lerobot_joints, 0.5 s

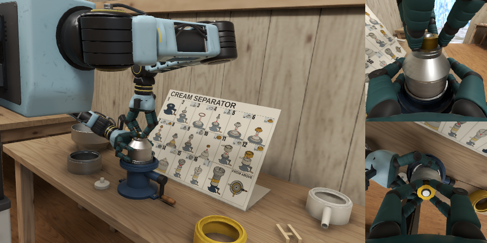R joints 96 17 -106 105 92 -74 155, 388 -1 212, 0 0 -100, 36 -93 0, 11, tips 19 -13 130, 19 13 130, -19 14 130, -19 -14 130. L joints 43 47 -86 93 -16 38 148, 387 1 145, -1 -98 -18, -100 1 0, 74, tips 19 45 131, 19 -45 131, -19 -51 131, -19 51 131. Torso joints 743. Base. Camera -249 -660 473, 77 59 -22, 62 -78 9
{"right_j1.pos": 96.4, "right_j2.pos": 17.4, "right_j3.pos": -106.4, "right_j4.pos": 105.0, "right_j5.pos": 92.3, "right_j6.pos": -74.5, "right_j7.pos": 155.2, "right_grip.pos": 9, "right_thumb_x.pos": 19.0, "right_thumb_y.pos": -13.3, "right_thumb_z.pos": 130.0, "right_index_x.pos": 18.6, "right_index_y.pos": 13.4, "right_index_z.pos": 130.0, "right_middle_x.pos": -18.6, "right_middle_y.pos": 14.1, "right_middle_z.pos": 130.1, "right_ring_x.pos": -18.6, "right_ring_y.pos": -13.9, "right_ring_z.pos": 130.1, "left_j1.pos": 43.2, "left_j2.pos": 46.6, "left_j3.pos": -86.3, "left_j4.pos": 92.5, "left_j5.pos": -16.4, "left_j6.pos": 38.4, "left_j7.pos": 147.9, "left_grip.pos": 66, "left_thumb_x.pos": 18.9, "left_thumb_y.pos": 45.3, "left_thumb_z.pos": 131.1, "left_index_x.pos": 18.6, "left_index_y.pos": -45.1, "left_index_z.pos": 131.3, "left_middle_x.pos": -18.6, "left_middle_y.pos": -51.3, "left_middle_z.pos": 130.9, "left_ring_x.pos": -18.6, "left_ring_y.pos": 50.7, "left_ring_z.pos": 131.0, "t1.pos": 743.1, "forward.pos": 0.0, "left.pos": 0.0, "turn_left.pos": 0.0}

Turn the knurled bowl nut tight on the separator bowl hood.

{"right_j1.pos": 96.6, "right_j2.pos": 17.6, "right_j3.pos": -106.6, "right_j4.pos": 104.9, "right_j5.pos": 92.6, "right_j6.pos": -74.1, "right_j7.pos": 165.0, "right_grip.pos": 8, "right_thumb_x.pos": 19.0, "right_thumb_y.pos": -14.3, "right_thumb_z.pos": 130.0, "right_index_x.pos": 18.6, "right_index_y.pos": 14.4, "right_index_z.pos": 130.0, "right_middle_x.pos": -18.6, "right_middle_y.pos": 15.2, "right_middle_z.pos": 130.1, "right_ring_x.pos": -18.6, "right_ring_y.pos": -15.0, "right_ring_z.pos": 130.2, "left_j1.pos": 43.2, "left_j2.pos": 46.8, "left_j3.pos": -86.3, "left_j4.pos": 92.8, "left_j5.pos": -16.3, "left_j6.pos": 38.2, "left_j7.pos": 148.1, "left_grip.pos": 53, "left_thumb_x.pos": 18.9, "left_thumb_y.pos": 34.8, "left_thumb_z.pos": 131.1, "left_index_x.pos": 18.6, "left_index_y.pos": -27.4, "left_index_z.pos": 130.9, "left_middle_x.pos": -18.6, "left_middle_y.pos": -31.7, "left_middle_z.pos": 131.4, "left_ring_x.pos": -18.6, "left_ring_y.pos": 32.0, "left_ring_z.pos": 131.4, "t1.pos": 742.6, "forward.pos": 0.0, "left.pos": -0.1, "turn_left.pos": 0.0}
